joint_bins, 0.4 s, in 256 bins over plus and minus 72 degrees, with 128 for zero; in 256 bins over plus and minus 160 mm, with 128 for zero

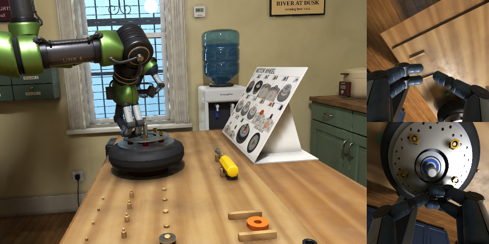R joints -21 -1 95 40 -99 86, 400 -26 109, 0 0 -100, 50 -87 0, 0, tips 0 -7 128, 12 11 131, -12 1 127. L joints 30 -5 109 34 -83 123, 445 361 169, 0 0 -100, 87 -49 0, 16, tips 0 17 129, 12 -16 131, -12 -15 131. Torso joints 837. Base. Camera 486 -800 284, 7 98 -18, 100 -8 -4

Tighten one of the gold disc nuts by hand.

128 126 128 128 136 135 1 128 129 128 128 127 127 128 128 127 128 128 128 128 128 128 33 128 128 128 128 128 128 128 128 128 128 128 128 128
